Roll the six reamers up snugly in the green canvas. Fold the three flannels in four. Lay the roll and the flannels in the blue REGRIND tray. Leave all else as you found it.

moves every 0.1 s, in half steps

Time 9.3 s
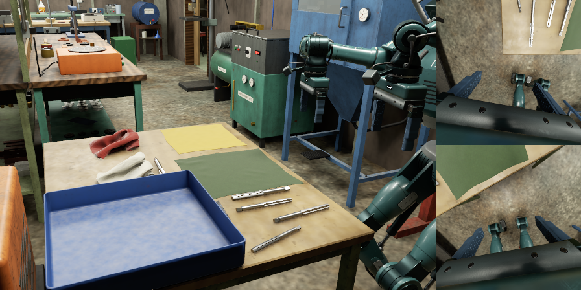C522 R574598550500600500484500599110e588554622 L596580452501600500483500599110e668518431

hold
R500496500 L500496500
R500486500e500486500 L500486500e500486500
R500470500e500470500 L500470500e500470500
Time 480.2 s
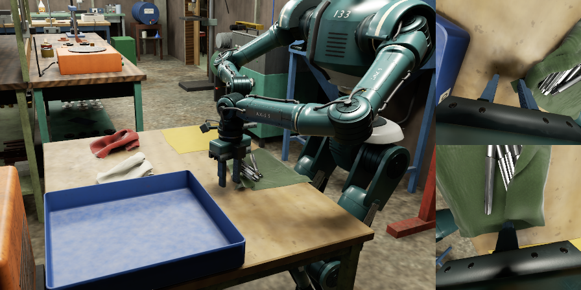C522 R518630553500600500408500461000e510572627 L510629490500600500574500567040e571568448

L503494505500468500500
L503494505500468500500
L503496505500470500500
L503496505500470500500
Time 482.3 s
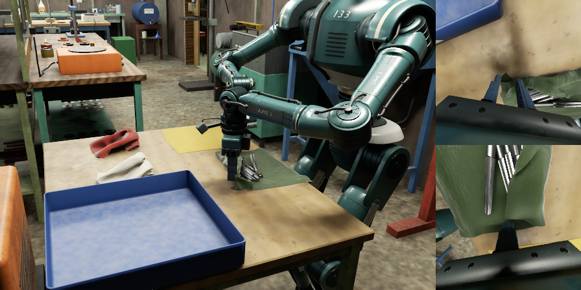C522 R518630553500600500408500461000e510572627 L512626494500600500517500599032e572572449

L508504498501522502500
L510506497501526502500
L510508497500528500500
L510508497500528500500
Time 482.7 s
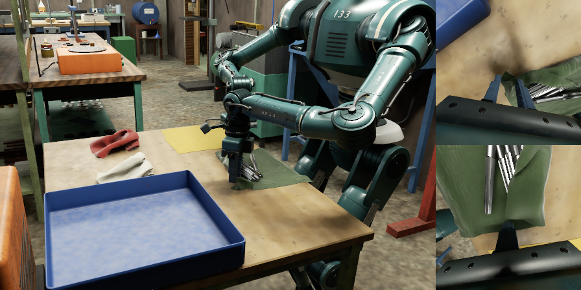C522 R518630553500600500408500461000e510572627 L514627493500600500533500594032e573571448

L506510499500522500500
L506514499500516500500
L504516500
L502518499
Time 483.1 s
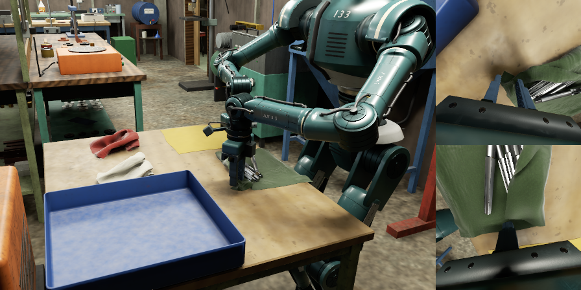C522 R518630553500600500408500461000e510572627 L516630493500600500545500590032e574571447

L500518500500500500500
L501514502
L501508502
L500504500
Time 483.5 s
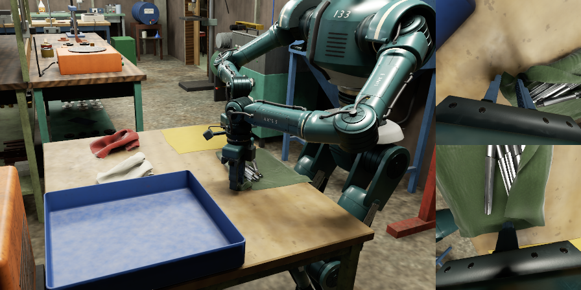C522 R518630553500600500408500461000e510572627 L516633493500600500545500589032e574573448

L500502500
hold
hold
hold
hold
hold
L500502500
hold
L500504500
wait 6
L500502500500500500497
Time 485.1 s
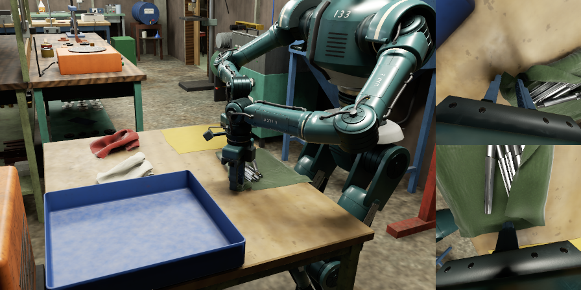C522 R518630553500600500408500461000e510572627 L516633493500600500545500590031e575573448

L500504500
L500504500500500500497
hold
L501502497500500500497
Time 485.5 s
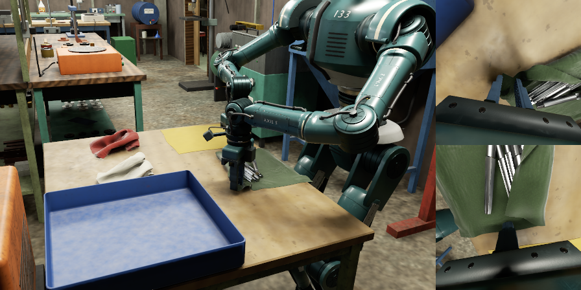C522 R518630553500600500408500461000e510572627 L516633493500600501545500589023e575573448

L501504497
L499504498499500498497
hold
L499504498498500501497
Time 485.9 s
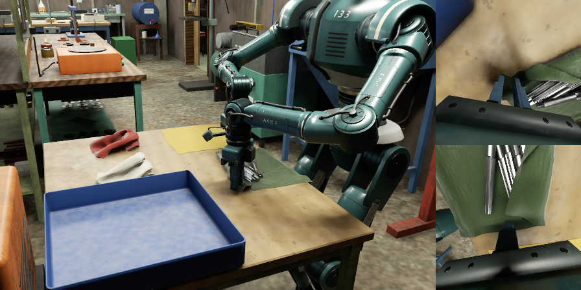C522 R518630553500600500408500461000e510572627 L516633493500600501545499589018e574573448

hold
L501504497500500500497
hold
L501504497499500498497
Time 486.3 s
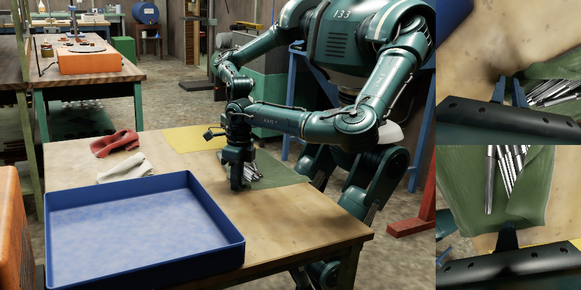C522 R518630553500600500408500461000e510572627 L516633493500600501545499589012e575573448

hold
L501504497498500501497
hold
L501504497500498500497
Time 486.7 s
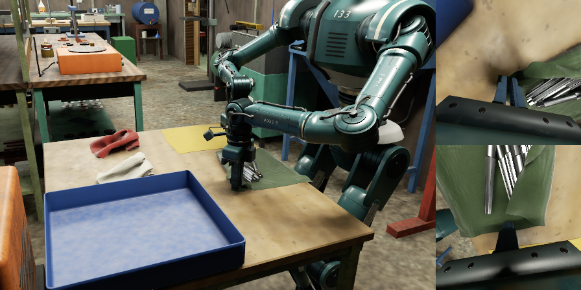C522 R518630553500600500408500461000e510572627 L516633493499600501545500589005e575573448

hold
L500504496499500498497
hold
hold
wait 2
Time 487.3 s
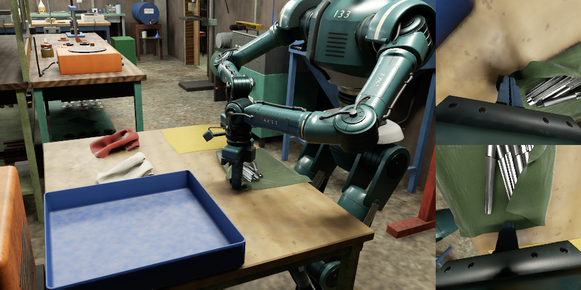C522 R518630553500600500408500461000e510572627 L516633493500600501545499589001e575573448

L499504498498500501507
hold
hold
hold
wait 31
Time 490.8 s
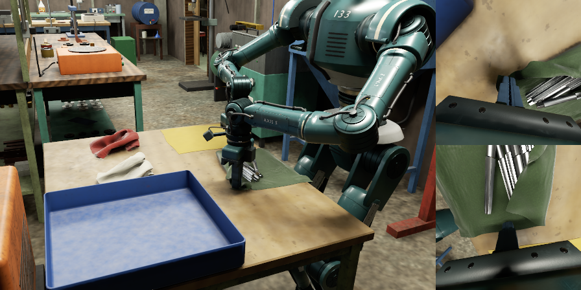C522 R518630553500600500408500461000e510572627 L516633493500600501545500589002e575573448

R500500500502500499526 L501504497500498500490
R500498500 L501502497
R502494499 L501496497
R501490497 L503490496497500499500
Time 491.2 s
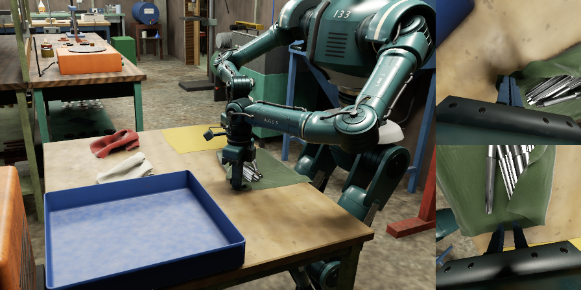C522 R518629553500600500408500461024e510572627 L516633493500600501545500590001e575573448

R501486497500502500500 L503482496
R504484498500504500500 L504478498
R505484497500504500500 L504476498
R507484492500506500500 L504478498
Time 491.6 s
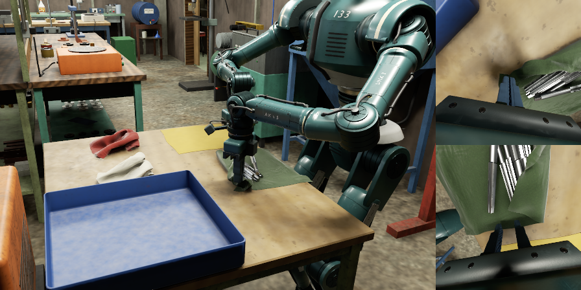C522 R518626552500600500407500463026e509572626 L517629493500600500545500589001e575571447

R512486483500512500500 L505478497
R518490473501518502500 L508478498
R524496463501522502500 L511478499
R529498459500526500500 L512480501
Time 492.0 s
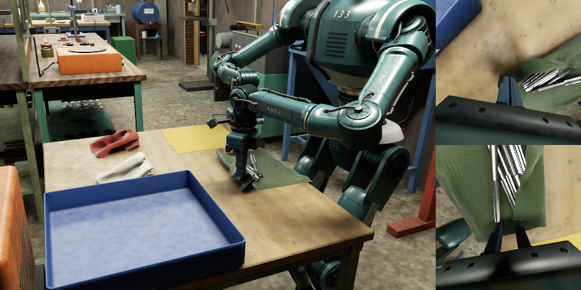C522 R523624546500600500403500477026e509574620 L519623493500600500545500589001e575570445

R529498456500528500500 L512480501
R529500456500528500500 L511480499
R525500461500524500500 L511484499
R520500468500518500500 L509488500
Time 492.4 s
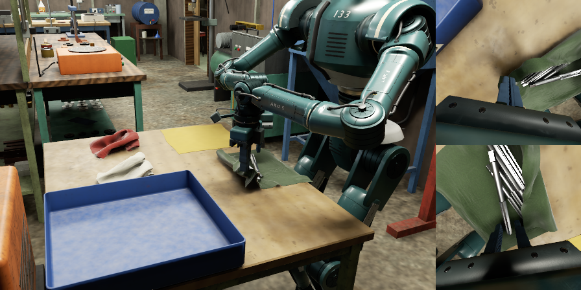C522 R529624537500600501400500495026e511579609 L521620493500600500545500589001e576569444

R512500480500512500500 L507490501
R506500490500506500500
R503500496
hold
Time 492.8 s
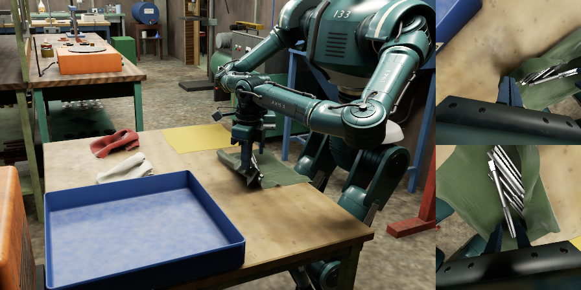C522 R530624535500600501400500500026e511580606 L521619493500600500545500589001e576569443

hold
hold
hold
hold
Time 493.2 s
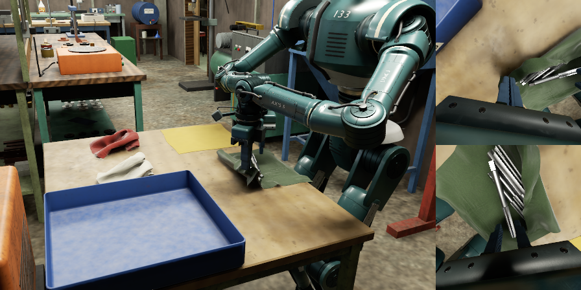C522 R530624535500600501400500500026e511580606 L521619493500600500545500589001e576569443

hold
hold
hold
hold
hold
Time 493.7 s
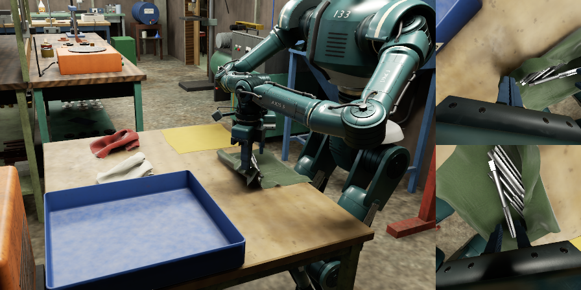C522 R530624535500600501400500499026e511580606 L521619493500600500545500589001e576569443

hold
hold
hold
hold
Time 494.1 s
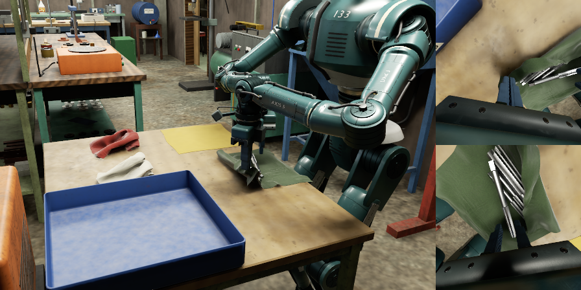C522 R530624535500600501400500499026e511580606 L521619493500600500545500589001e576569443

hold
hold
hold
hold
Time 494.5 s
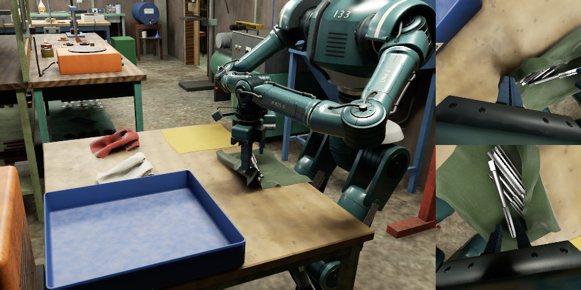C522 R530624535500600501400500499026e511580606 L521619493500600500545500589001e576569443

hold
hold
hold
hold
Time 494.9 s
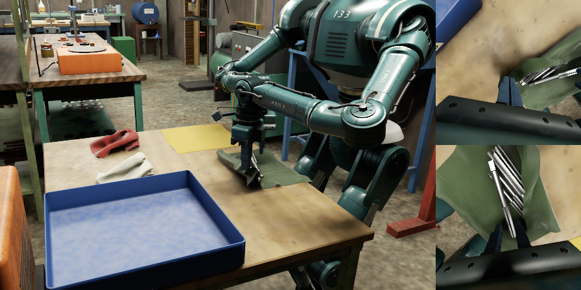C522 R530624535500600501400500499026e511580606 L521619493500600500545500589001e576569443

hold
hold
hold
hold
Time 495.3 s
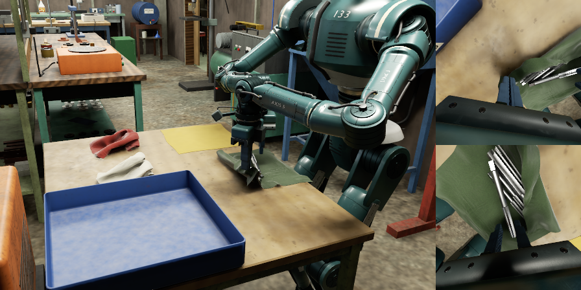C522 R530624535500600501400500499026e511580606 L521619493500600500545500589001e576569443

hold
R500500500500500500495 L500498500500502500500
R500502500 L502498499502504499500
R499504498 L502500499505508502500
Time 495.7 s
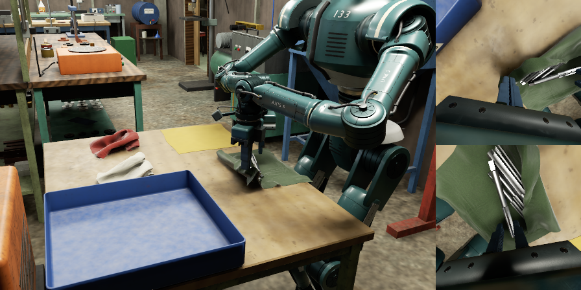C522 R530624535500600501400500499021e511580606 L521619493500600500545500589001e576569443

R499508498 L504502500509512504500
R500512496498500501500 L506502499513518507500
R500514496 L506500499515522508500
R501514497 L507500501516524510500
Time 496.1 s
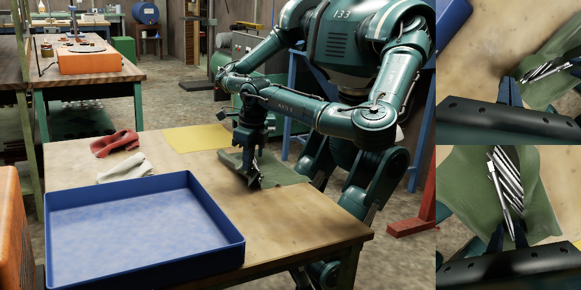C522 R530626534500600500400500500021e512581606 L522619493496600508555495584001e581569440

R501514497 L507502501516524510500
R499514498 L507502501514522511500
R500514500 L507502501514522511500
R500512500 L507502501513520509500
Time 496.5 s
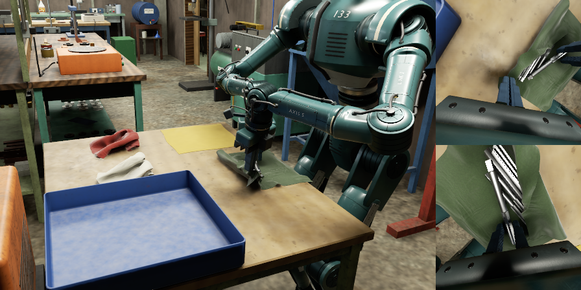C522 R530629534500600500400500499021e513582606 L524619494491598520568491572001e588569436

R500510500 L506502499511516508500
R500506500 L503500501507510505500
L503500501504504503500
hold
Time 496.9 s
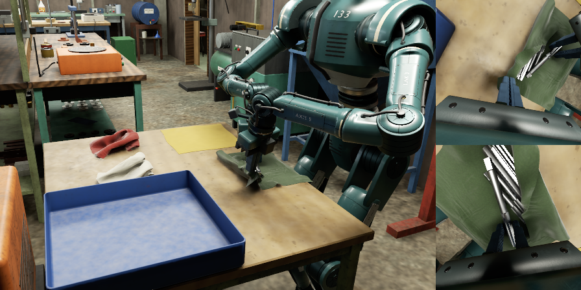C522 R530631534500600500400500500021e513582606 L525620494488595528576490564001e592569435

hold
hold
hold
hold
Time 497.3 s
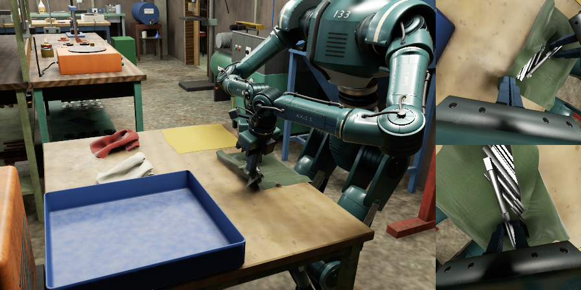C522 R530631534500600500400500500021e513582606 L525620494488595528576490565001e592569435

R500500500499500498479
hold
R500502500500500500500
hold
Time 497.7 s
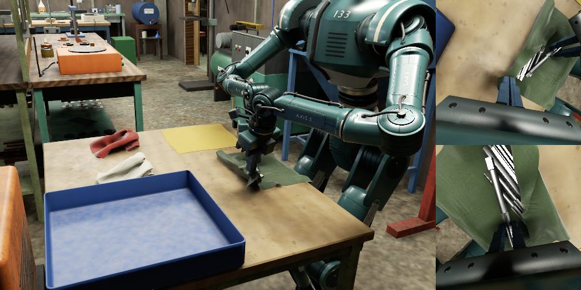C522 R530631534501600500400501499015e513582607 L525620494488595528576490565001e592569435

hold
hold
hold
hold
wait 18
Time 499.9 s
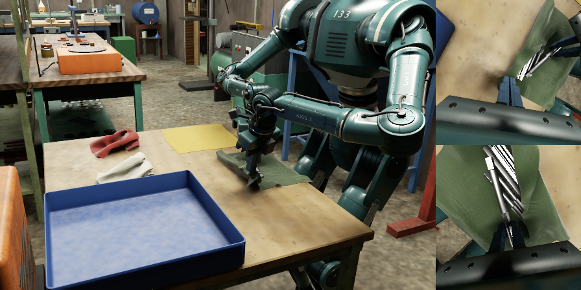C522 R530631534500600500400500499014e513582607 L525620494488595528576490565001e592569435

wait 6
R500500500
L499500498501502502500
R500498500 L502500499504504503500
R502494499 L502502499508508507500
R501492497500498500500 L504502498512510510500
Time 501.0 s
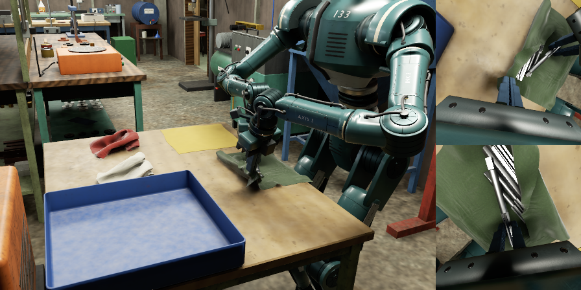C522 R530630534500600500400500500014e513582607 L525620494486594532578491562001e594569434

R502490495501496502500 L505502497514512511500
R504490494501494502500 L504502498514512511500
R504492491503494501500 L504502498512510510500
R504494489502494499500 L504502500508508507500
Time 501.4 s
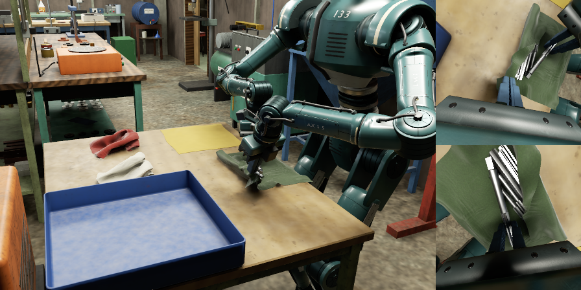C522 R531629533499600501400500496014e513582604 L526620494482589542583491554001e599569433

R504496489500494500500 L504502500508506507500
R502496490501494502500 L504502498507504505500
R502496490503492501500 L504502498507504505500
R504498489502492499500 L504502498505504506500
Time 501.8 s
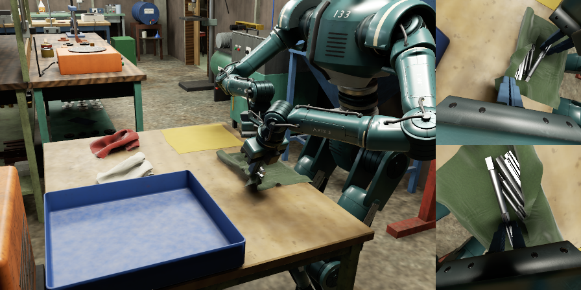C522 R531628531499600502400499492014e512581601 L526621494480586547585492551001e603569432

R504498489500494500500 L504502500505506506500
R503498487501494502500 L505500502507506505500
R501498488501494502500 L504500500506504504500
R503498487503494501500 L504502498504504504500
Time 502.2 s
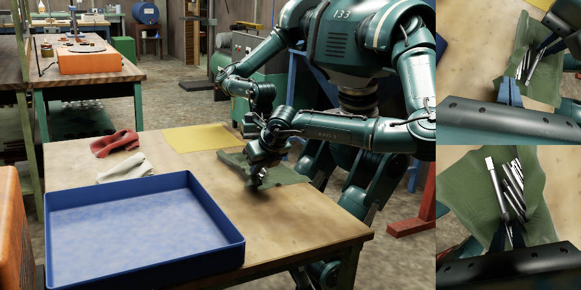C522 R532628528498600503401499486014e512581598 L527621494478583552588494548001e605570431

R504496489502494499500 L504502498504504504500
R502498490500494500500 L504500500504504504500
R501498488500496500500 L504500500504502504500
R503498487500496500500 L505500502504502503500
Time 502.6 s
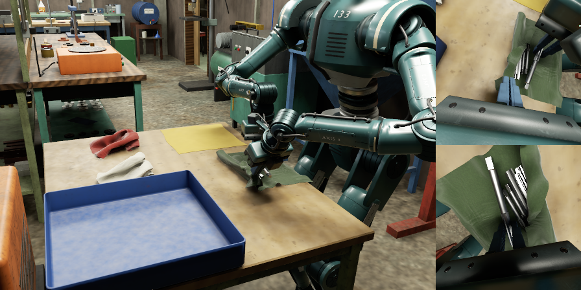C522 R532628526498600504402499482014e512581595 L528621494476580555589495545001e608570431

R503498487500494500500 L504500500504502503500
R502500490501494502500 L504500500502504504500
R501500488501496502500 L504502500502504504500
R501498488500496500500 L505502502
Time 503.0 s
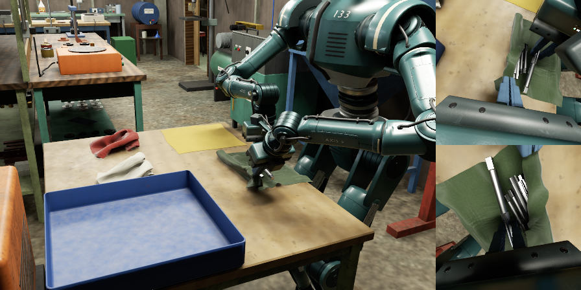C522 R533628524498600505402499479014e512580592 L529621494476579557590497543001e609570431

R501498488500496500500 L504500500503502501500
R501498488500496500500 L505500502
R501500488500496500500 L506500499501502502500
R501500488500496500500 L507502501502502504500
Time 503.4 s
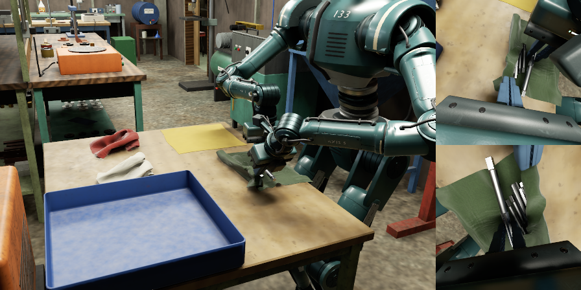C522 R533628521497600505403499476014e513580589 L530622494476577558591497542001e610570431

R501498488500496500500
R501498488500496500500 L504500500501502502500
R501500488500496500500 L506500499501502502500
R501500488500496500500 L506500499
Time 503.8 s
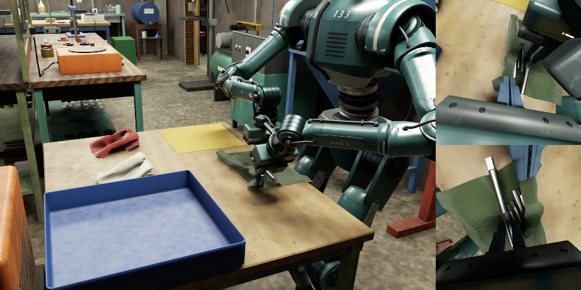C522 R533628519497600506404499473014e513579586 L531622495475576560591498541001e612570431

R501498488500496500500 L504500500501502502500
R501498488500496500500 L505500502
R501500488500496500500 L505502502501502502500
R500500487500496500500 L505500502
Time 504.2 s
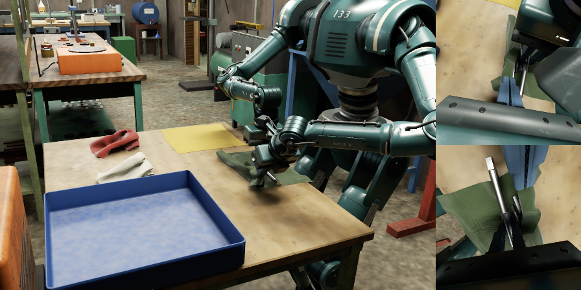C522 R533628516497600506405499470014e513579584 L532622495474575560592499540001e613569430

R500498487500496500500 L506500499503502501500
R501498488 L506500499
R501500493500498500500 L504500500501500502500
hold
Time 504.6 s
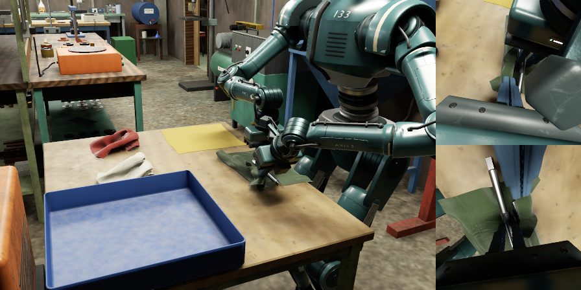C522 R533628514497600506405499468014e514578582 L533622495474574562592499539001e614569430

hold
R502498499
hold
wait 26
L499500498
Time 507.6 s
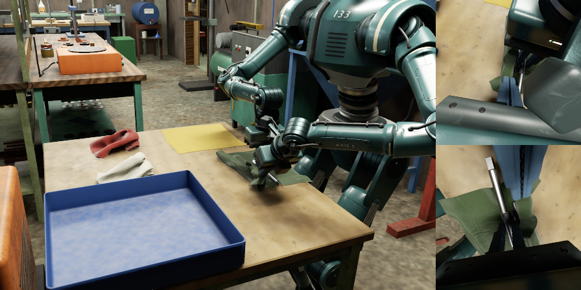C522 R533628514497600506405499468014e514578581 L533622495474574562592500539001e614569430

hold
R500500500502498499500 L496498497
R497500499502496499500 L492498497499500498500
R497498499499494498500 L489498496
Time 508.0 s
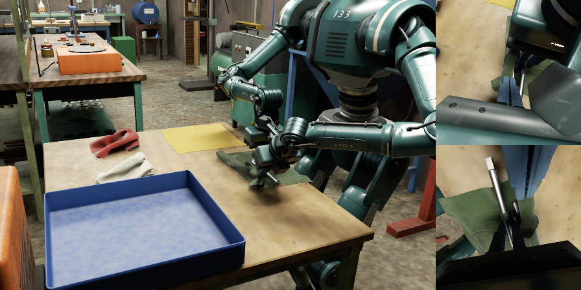C522 R533628514497600507406500466014e514578581 L532622495474575561592499539001e613569430

R497498499499494498500 L489498496496498497500
R497498499500494500500 L490496498e487494497
R499500498500494500500 L490496498499498498500
R499500498500494500500 L489498496499498498500
